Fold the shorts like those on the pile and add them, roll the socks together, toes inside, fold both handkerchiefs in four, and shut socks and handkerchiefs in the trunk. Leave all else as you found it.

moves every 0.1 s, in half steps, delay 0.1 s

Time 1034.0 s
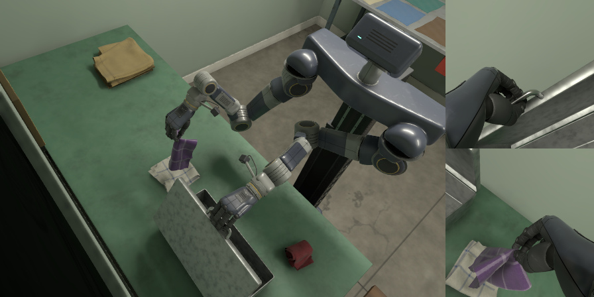C553 R477740440494600496422493437000t514547622i522557626m504556624r487552622l473554610e541752480 L513725351455582466565557550000t515453621i521446624m504447623r487447622l473444609e598723439

Li499512495m501503499r500501500
hold
hold
hold
hold
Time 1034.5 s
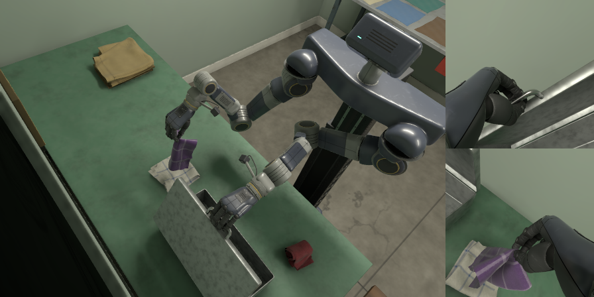C553 R478740440494600496422493437000t514547622i522557626m504556624r487552622l473554610e541752480 L513725351455582466565557550000t515453621i521446624m505447623r487448622l473444609e599723439

L506496499
hold
hold
hold
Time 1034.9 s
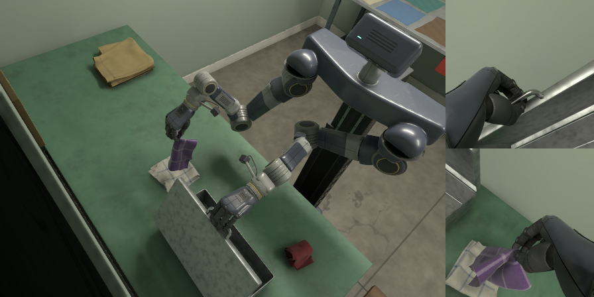C553 R477740440495600496422493437000t514547622i522557626m504556624r487552622l473554610e541752480 L513725351455582466565557550000t515453621i521446624m505447623r487448622l473444609e598723439

hold
Li499513495
hold
hold
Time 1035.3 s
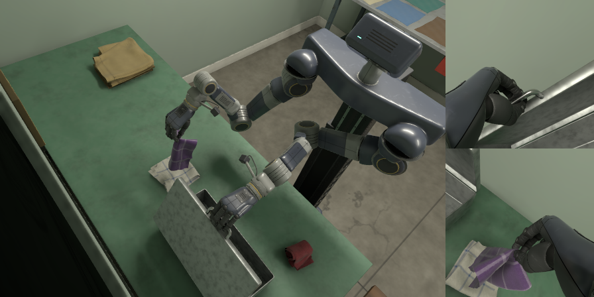C553 R477740440495600496422493437000t514547622i522557626m504556624r487552622l473554610e541752480 L513725351455582466565557550000t515453621i521446624m505447623r487448622l473444609e599723439

Lt504481491
hold
Lm500504499
Lr500501500
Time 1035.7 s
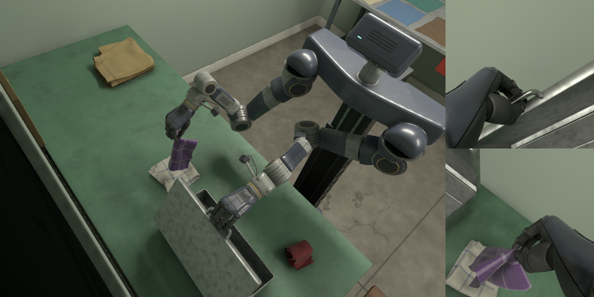C553 R478740440494600496422493437000t514547622i522557626m504556624r487552622l473554610e541752480 L513725351455582466565557550000t515453621i520446624m505447623r487448622l473444609e598723439

Li500514494m500504498
Lt504480490m500504498
Li499514494r500501500
hold
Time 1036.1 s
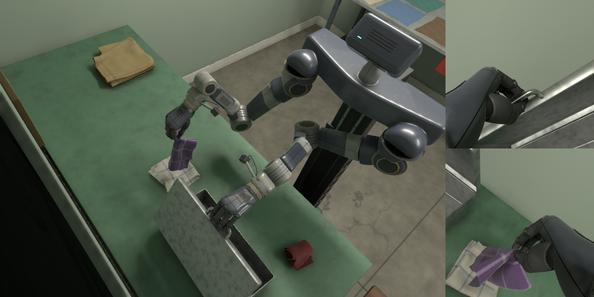C553 R478740440494600496422493437000t514547622i522557626m504556624r487552622l473554610e541752480 L513725351455582466565557550000t515452621i523447624m504448623r487449622l473443609e599723439

L512500505500500503500m500504498
L523506514498500506500e526540500
L529512519495500506500e540556499
L530514520494500508500
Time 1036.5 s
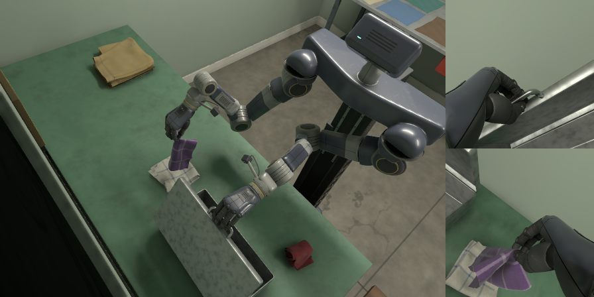C553 R477740440495600496422493437000t514547622i522557626m504556624r487552622l473554610e540752480 L516727353452581465564559549000t515452621i522446624m504448623r487450622l473443609e601727439

L532514518494500508500
L532516518495500506500
L529518519496500507500
L529518519496500507500
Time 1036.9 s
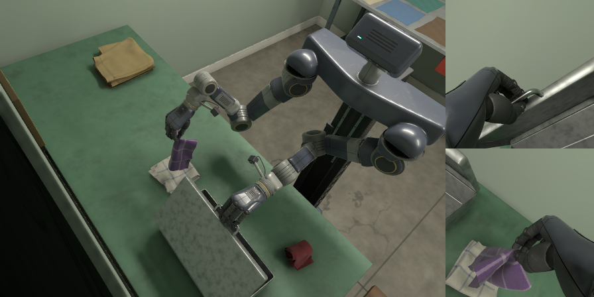C553 R477740440495600496422493437000t514547622i522557626m504556624r487552622l473554610e541752480 L521731357448576462561564546000t515452621i522446624m504448623r487450622l473443609e611737441

L530518517495498506500
L527518517495498506500
L527520517494500508500e541514513
L527522517494500508500e543512515
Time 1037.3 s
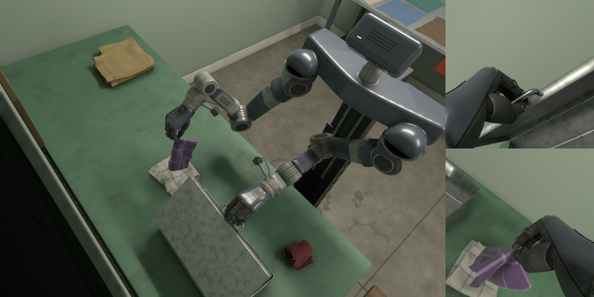C553 R477740440495600496422493437000t514547622i522557626m504556624r487552622l473554610e541752480 L526736361444572459558569543000t515452621i522447624m504448623r487450622l473442609e622743442

L523516514496498505500e531508510
Le512500505
hold
L507494501
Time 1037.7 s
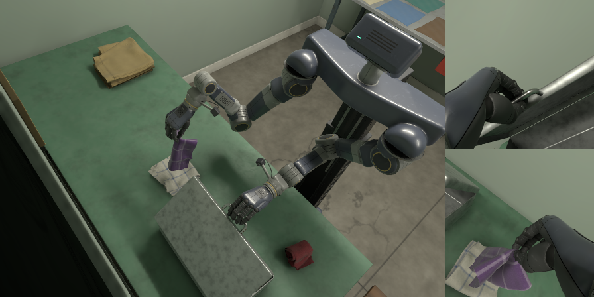C553 R477740440495600496423493437000t514547622i522557626m504556624r487552622l473554610e540752480 L528739363442570457556572542000t515453621i522447624m504448623r487450622l473442610e629746444

hold
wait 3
Le505518481
Le514534465
Le515536457
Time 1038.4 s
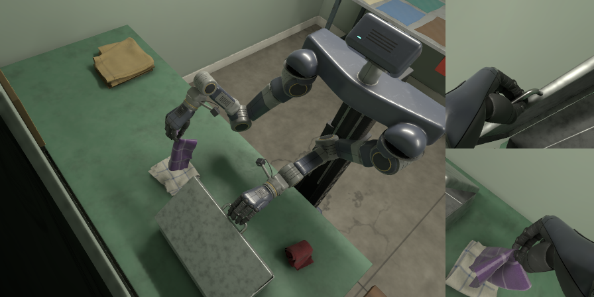C553 R477740440495600496422493437000t514547622i522557626m504556624r487552622l473554610e541752480 L528739363442570457556572542000t515453621i522447624m504448623r487450622l473442610e630748442

Le514534455
Le514534452
L507496501e515530450
L515504504499498502500e524522465
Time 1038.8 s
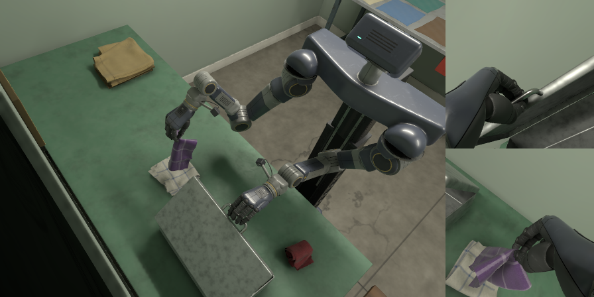C553 R477740440495600496423493437000t514547622i522557626m504556624r487552622l473554610e540752480 L528739363442570457556572542000t515453621i522447624m504448623r487450622l473442610e634756431

L522514511497498503500
L525520513497498503500
L525522513497498503500
L524522512497498503500
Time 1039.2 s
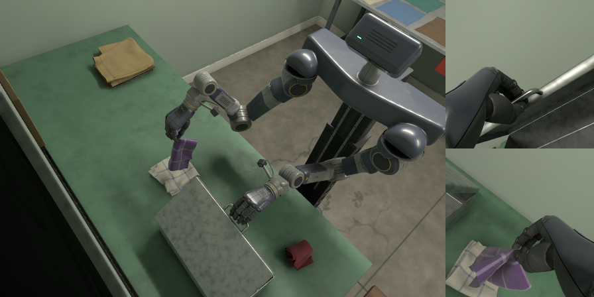C553 R477740440495600496422493437000t514547622i522557626m504556624r487552622l473554610e541752480 L531743364441568456555573541000t515453621i522447624m504448623r487450622l473442610e641760426

L524524512497498503500
L524526512497498503500
L522526511497498503500
L522526511497498503500e525496513
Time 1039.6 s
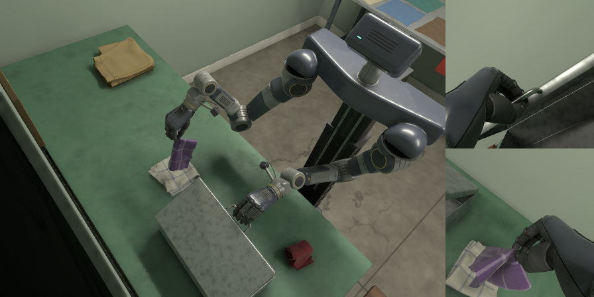C553 R477740440495600496422493437000t514547622i522557626m504556624r487552622l473554610e541752480 L534749367439566455553575539000t515453621i522447624m504448623r487450622l473441610e649761426

L521526509e526498506
L516516506499498502500e516500503
hold
L509500502
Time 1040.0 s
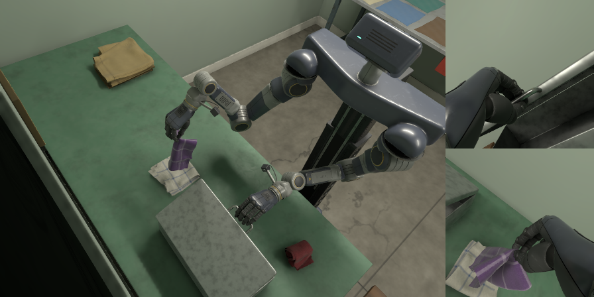C553 R477740440495600496422493437000t514547622i522557626m504556624r487552622l473554610e541752480 L536754369438564454551577538000t515453621i522447624m504448623r487450622l473441610e654760427

hold
hold
hold
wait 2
Le502504488
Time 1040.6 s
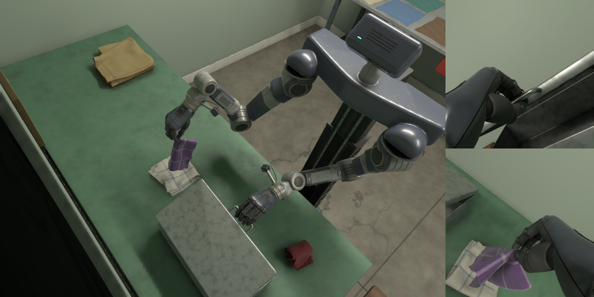C553 R477740440495600496422493437000t514547622i522557626m504556624r487552622l473554610e540752480 L536755369438564454551577538000t515453621i522447624m504448623r487450622l473441610e654760427

Le507510472
L507498501503500500500e509514458
L506498502e509518445
L505498504503500500500e509520432
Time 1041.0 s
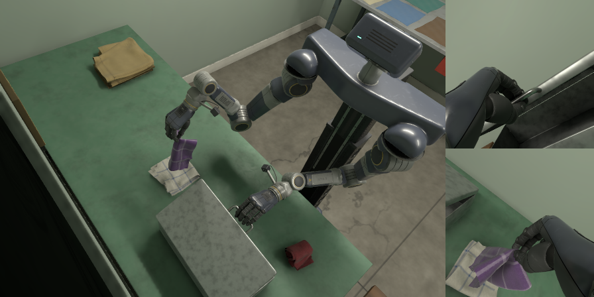C553 R477740440495600496422493437000t514547622i522557626m504556624r487552622l473554610e541752480 L536755369438564455552577538000t515453621i522447624m504448623r487450622l473441610e656762421

L503500505e508518418
L503502505503500500500e506512409
L503502505e502508403
L503502505e495502400
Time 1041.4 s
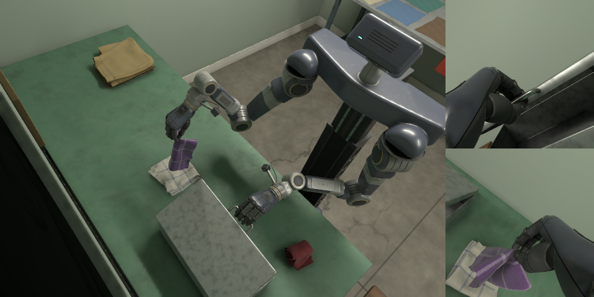C553 R478740440494600496423493437000t514547622i522557626m504556624r487552622l473554610e541752480 L536755369437565457552576539000t514452621i522447624m504448623r487450622l472441610e657766404

Le489496400
Le486488405
L506498499e482482412
L505496497498498499500e479480422
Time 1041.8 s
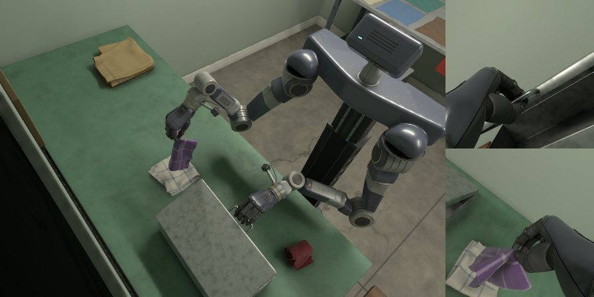C553 R478740440494600496423493437000t514547622i522557626m504556624r487552622l473554610e540752480 L536755370437565457552576539000t514452621i522447624m504448623r487450622l471442610e655765382

L507496495496496499500e478480435
L507496495e480480449
L507496495e484484466
L507496495500496500500e490490481
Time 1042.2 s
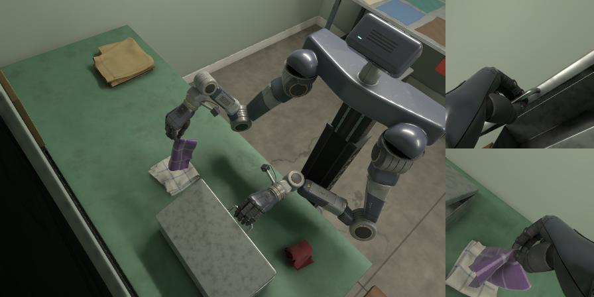C553 R477740440495600496422493437000t514547622i522557626m504556624r487552622l473554610e540752480 L536755369438564455552576538000t515452621i522447624m504448623r487450622l472442610e651761368

L505496497
hold
hold
hold
L500482490503498497500
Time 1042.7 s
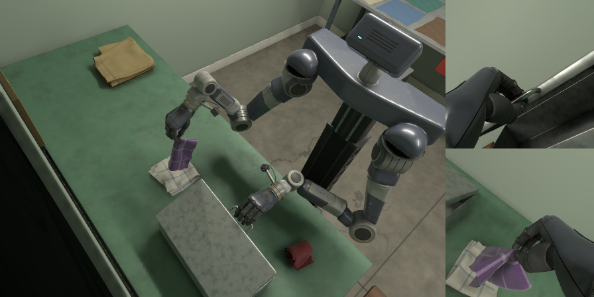C553 R477740440494600496422493437000t514547622i522557626m504556624r487552622l473554610e541752480 L536755369439565455552576538000t515452621i522447624m504448623r487450622l473442610e650759365

L494466485505498494500
L490458484506498492500
L490460484506498492500
L488460483506498492500
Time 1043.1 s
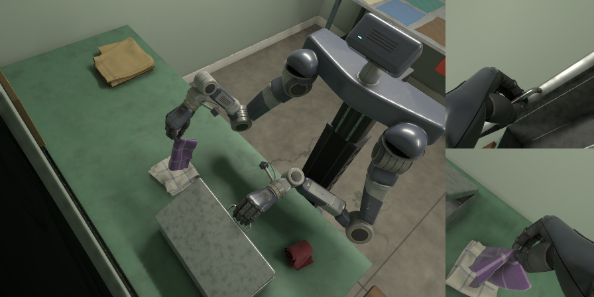C553 R477740440494600496422493437000t514547622i522557626m504556624r487552622l473554610e541752480 L533749366442569457555572541000t515452621i522447624m504448623r487450622l473442609e645758364

L487460481506498492500
L484462482506500492500
L484462482506500492500
L483464480506498492500
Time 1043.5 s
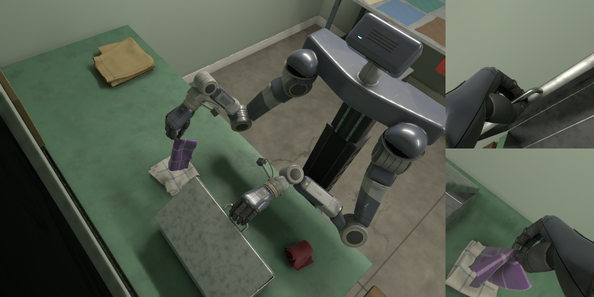C553 R478740440494600496423493437000t514547622i522557626m504556624r487552622l473554610e541752480 L530741363447575460560567545000t515452621i522447624m504448623r487450622l473442609e636754359

L481466479505498494500
L480466481506500492500
L480468481506500492500
L478470479506498492500e462462476
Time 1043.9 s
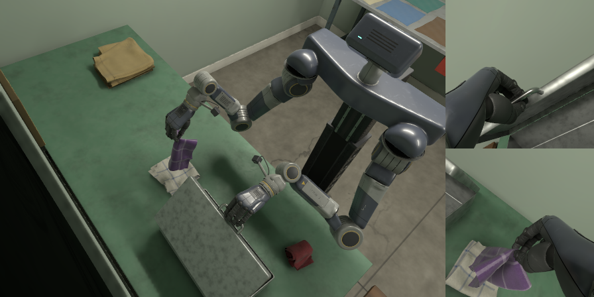C553 R478740440494600496422493437000t514547622i522557626m504556624r487552622l473554610e541752480 L524735359452580464564560548000t515452621i522447624m504448623r487450622l473442609e627748355

L480472481506498492500e465464479
L489480488
hold
hold
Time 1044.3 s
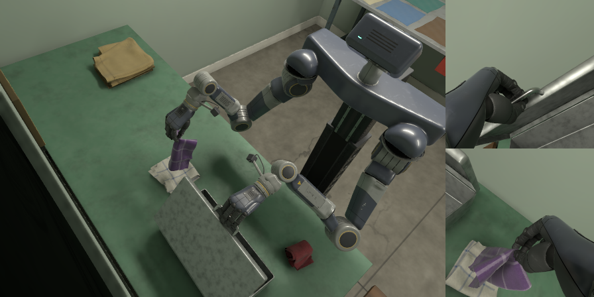C553 R477740440495600496422493437000t514547622i522557626m504556624r487552622l473554610e541752480 L520731356456583466566556550000t515452621i522447624m504448623r487450622l473442609e621741351

hold
hold
L492488491501500498500
L480478483503500497500
L474476481504500495500
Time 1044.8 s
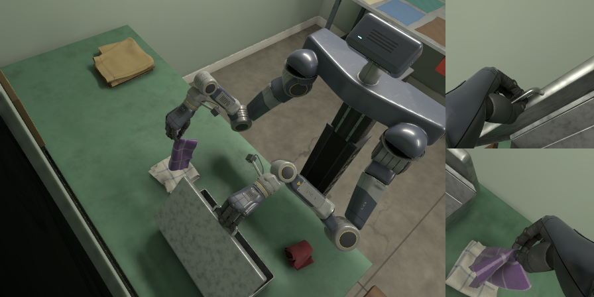C553 R478740440494600496422493437000t514547622i522557626m504556624r487552622l473554610e541752480 L519729355456583467567555550000t515452621i522447624m504448623r487450622l473442609e620741351

L474478481504500495500
L474478481504500495500
L475480480503500497500
L474482478503500497500
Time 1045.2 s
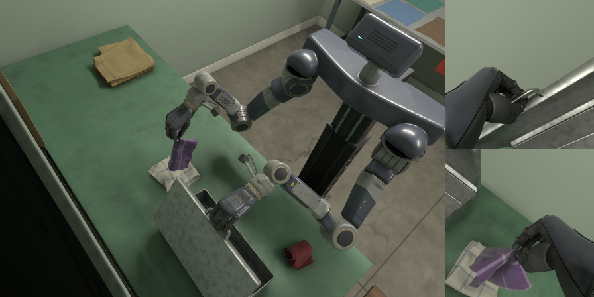C553 R478740440494600496423493437000t514547622i522557626m504556624r487552622l473554610e541752480 L513725350459586469569551551000t514452621i522447624m504448623r487450622l472443609e614735349

L474482478504500495500
L474484478504500495500
L471486479503500497500e480470493
L471486479504500498500
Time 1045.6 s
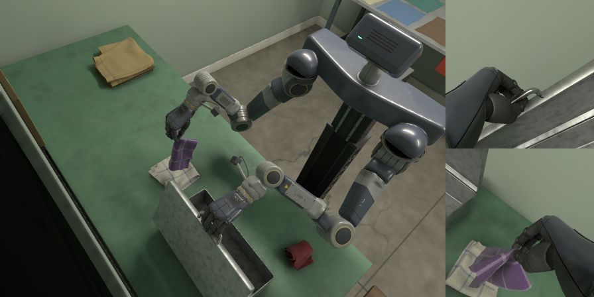C553 R478740440494600496423493437000t514547622i522557626m504556624r487552622l473554610e541752480 L506722346462588472571547552000t514452621i522447624m504448623r487450622l472443609e609729348

L472488477504498495500
L472490477504498495500
L472492477503500497500
L472494477503500497500
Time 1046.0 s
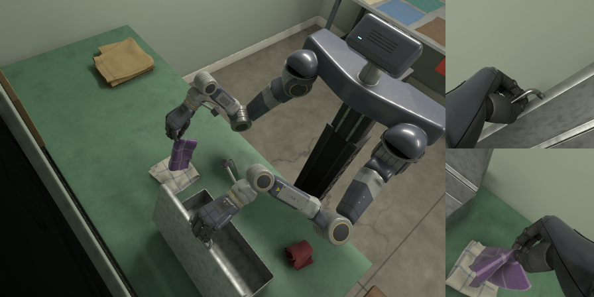C553 R478740440494600496422493437000t514547622i522557626m504556624r487552622l473554610e540752480 L499720340465590474572543554000t514451621i522447624m504448623r487450622l472443609e604723348

L474494478503500497500
L485496487
hold
hold
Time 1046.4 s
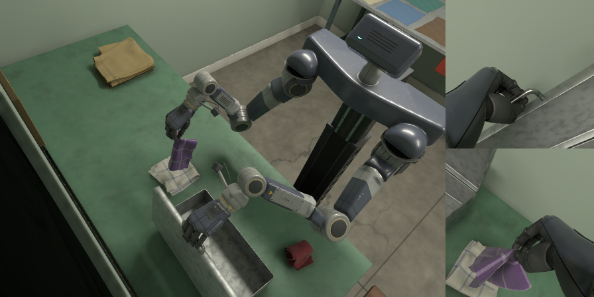C553 R478740440494600496422493437000t514547622i522557626m504556624r487552622l473554610e540752480 L494720337467591475573541554000t514451621i522447624m504448623r487450622l472443609e601718349

hold
hold
hold
hold
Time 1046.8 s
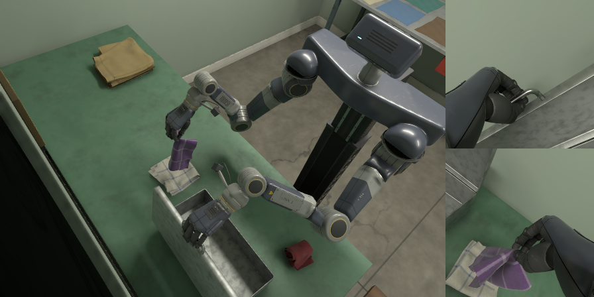C553 R478740440494600496423493437000t514547622i522557626m504556624r487552622l473554610e540752480 L494720337467591475573541554000t514451621i522447624m504448623r487450622l472443609e601718349

L502500501
hold
hold
hold
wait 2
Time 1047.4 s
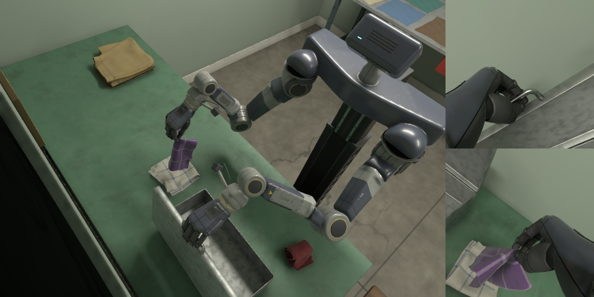C553 R478740440494600496423493437000t514547622i522557626m504556624r487552622l473554610e540752480 L494720337467591475573541554000t514451621i522446625m504448623r487450622l472443609e601718349

hold
hold
L501496498
L498496496501500498500
L495494493
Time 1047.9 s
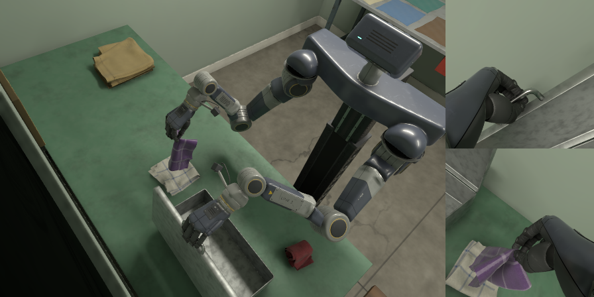C553 R478740440494600496423493437000t514547622i522557626m504556624r487552622l473554610e540752480 L494720337467591475573541554000t514451621i522446625m504448623r487450622l472444609e601718349

L495494493
L495494493
L495494493
L495494493
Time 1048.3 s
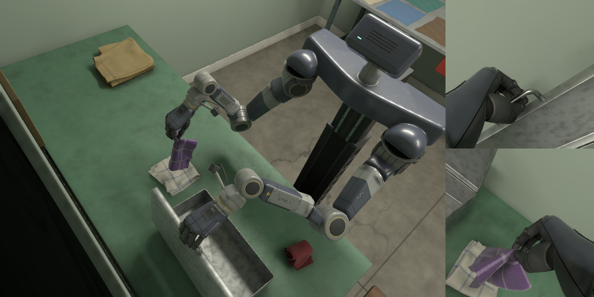C553 R477740440494600496422493437000t514547622i522557626m504556624r487552622l473554610e540752480 L492719335468592476573540555000t514451621i522447625m504448623r487450622l472444609e599717350

L495494493
L495496493
L495496493
L497496495
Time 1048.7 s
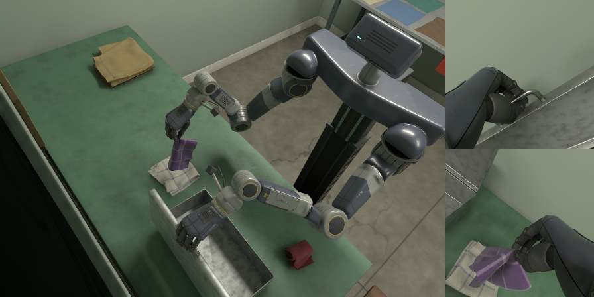C553 R477740440494600496422493437000t514547622i522557626m504556624r487552622l473554610e540752480 L490719334468591476573540555000t514451621i522447625m504448623r487450622l472443609e598715351

L497496495500498500500
L495496493
L495498493
L495498493
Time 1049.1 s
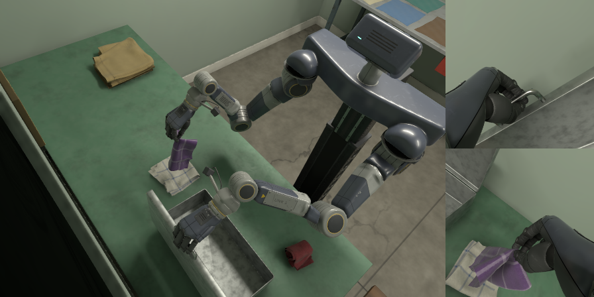C553 R478740440494600496423493437000t514547622i522557626m504556624r487552622l473554610e540752480 L488719332468592476573540555000t514451621i522447624m504448623r487450622l472443609e597714351

L494498495
L495498493
L495498493499500502500
L495498493
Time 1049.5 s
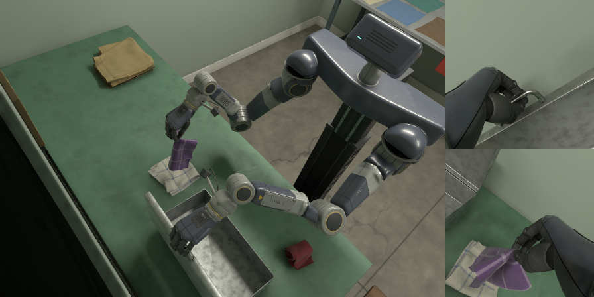C553 R478740440494600496423493437000t514547622i522557626m504556624r487552622l473554610e540752480 L486720331468592476573540555000t514451621i522447624m504448623r487450622l472443609e596713352

L495496493
L495498493499500502500
L495498493
L497498495
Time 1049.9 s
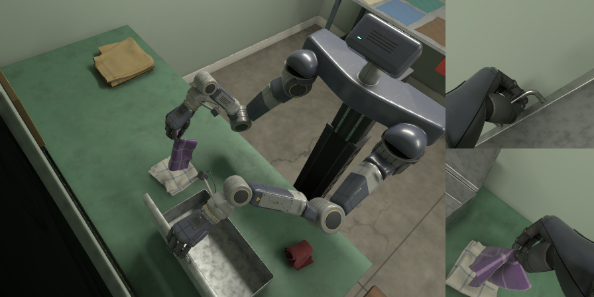C553 R478740440494600496422493437000t514547622i522557626m504556624r487552622l473554610e540752480 L484720329467591475573541555000t514451621i522447624m504448623r487450622l472443609e595712353

L495498496
L494498495
L495500493499500502500
L497500495
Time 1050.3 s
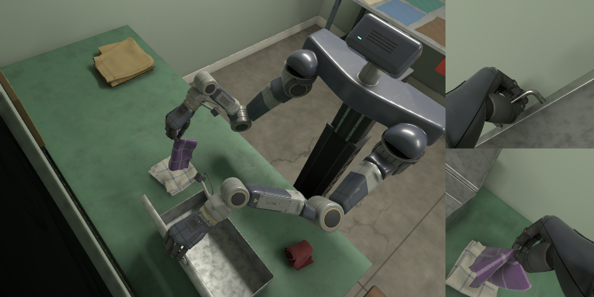C553 R478740440494600496423493437000t514547622i522557626m504556624r487552622l473554610e540752480 L482720328467591475573541554000t514451621i522447624m504448623r487450622l472443609e594710354

L497500495499498502500
L495500493499498502500
L495500493
L497500495
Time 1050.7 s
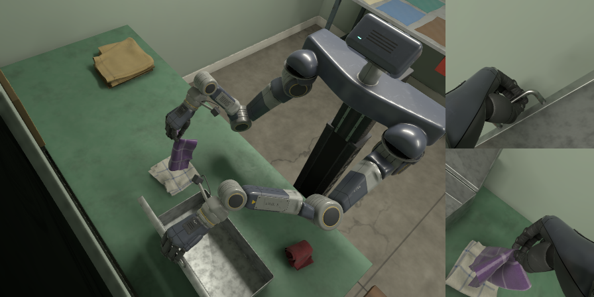C553 R478740440494600496423493437000t514547622i522557626m504556624r487552622l473554610e540752480 L480721326466590474572543554000t514451621i522447624m504448623r487450622l472443609e593709355

L497500495499500502500
L497500495
L497500495
L495502493499498502500
